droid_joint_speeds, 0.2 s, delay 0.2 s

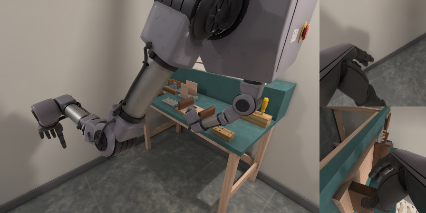R joints -6 -5 57 -93 -55 51, 373 -351 70, -15 -85 -50, 98 -17 0, 44, tips 15 17 125, 23 76 125, 5 76 125, -13 77 122, -34 77 110. L joints 21 20 75 22 -60 -6, 592 425 209, 0 0 -100, -100 0 0, 96, tips 15 12 123, 26 -105 124, 5 -106 125, -16 -106 122, -40 -102 103. Torso joints 668. Base. Camera -154 489 669, 65 -60 -47, -70 -72 -4

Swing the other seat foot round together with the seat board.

[0.02, 0.10, -0.11, 0.02, 0.05, 0.11, 0.60, 0.002, 0.036, -0.008, -0.001, -0.013, -0.003, 0.000, -0.008, 0.000, 0.001, -0.014, 0.000, 0.008, -0.018, 0.000, 0.00, 0.00, 0.00, 0.00, 0.00, 0.00, 0.00, 0.000, 0.000, 0.000, 0.000, 0.000, 0.000, 0.000, 0.000, 0.000, 0.000, 0.000, 0.000, 0.000, 0.000, 0.000, 0.000, 0.000, 0.000, 0.00]
